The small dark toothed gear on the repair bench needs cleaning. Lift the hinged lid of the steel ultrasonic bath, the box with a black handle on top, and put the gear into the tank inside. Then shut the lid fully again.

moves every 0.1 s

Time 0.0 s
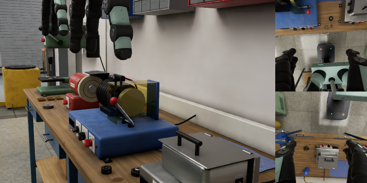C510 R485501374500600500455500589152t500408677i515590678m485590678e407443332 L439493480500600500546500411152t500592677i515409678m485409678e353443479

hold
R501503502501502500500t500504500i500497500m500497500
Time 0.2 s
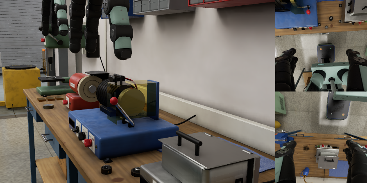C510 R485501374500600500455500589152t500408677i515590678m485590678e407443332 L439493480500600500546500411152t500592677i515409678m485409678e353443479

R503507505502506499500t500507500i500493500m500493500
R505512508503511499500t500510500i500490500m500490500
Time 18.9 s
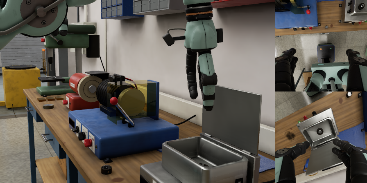C510 R540531427512599507504492600074t500451677i515548678m485548678e455483382 L439493480500600500545500411152t500592677i515409678m485409678e353443479

R502483501504518498500t500498500i500502500m500502500e495494495
R502489501504518499500t500495500i500505500m500505500
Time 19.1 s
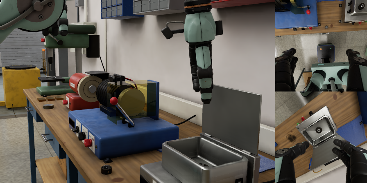C510 R540527428515599508517489598076t500450677i515549678m485549678e454481381 L439493480500600500545500411152t500592677i515409678m485409678e353443479

R503495501505518499500t500498500i500501500m500502500
R503499502505518499500t500496500i500504500m500504500
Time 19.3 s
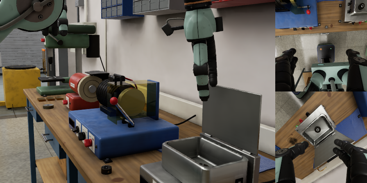C510 R541526428517598510530486594081t500448677i515551678m485551678e454481380 L439493480500600500545500411152t500592677i515409678m485409678e353443479

R503500502505519499500t500494500i500507500m500506500
R504500502505519499500t500490500i500510500m500510500
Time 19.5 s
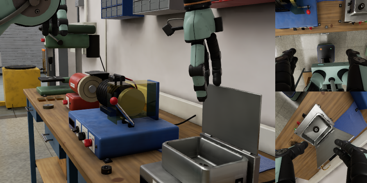C510 R542526428519598511543482588085t500445677i515553678m485553678e453479379 L439493480500600500545500411152t500592677i515409678m485409678e353443479

R504500502505518499500t500489500i500511500m500511500
R504500502505518499500t500489500i500511500m500512500
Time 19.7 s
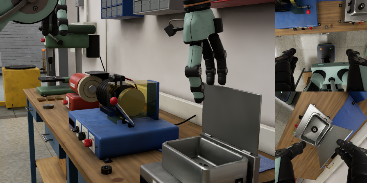C510 R543526429521597511555479581099t500439677i515560678m485560678e453478378 L439493480500600500545500411152t500592677i515409678m485409678e353443479

R503500501505518499500t500489500i500511500m500511500
R503500501505518500500t500487500i500511500m500511500
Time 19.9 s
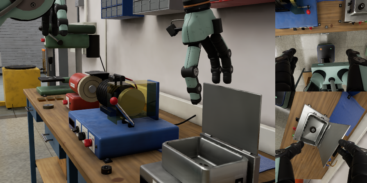C510 R543526429523597512565476572113t500432677i515567678m485567678e452477377 L439493480500600500545500411152t500592677i515409678m485409678e353443479

R502501502505518501500
R501502501505517501500t500495500
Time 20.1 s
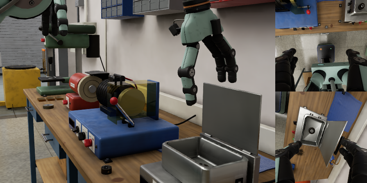C510 R544526429524596512574474562126t500424677i515573678m485573679e452477377 L439493480500600500545500411152t500592677i515409678m485409678e353443479

R500503500504516501500t500500499
R500502500504513501500
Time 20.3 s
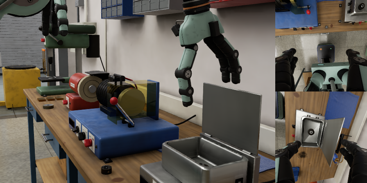C510 R544527429524596512581473551128t500424677i515574678m485574678e452476377 L439493480500600500545500411152t500592677i515409678m485409678e353443479

R500501500503509501500
hold
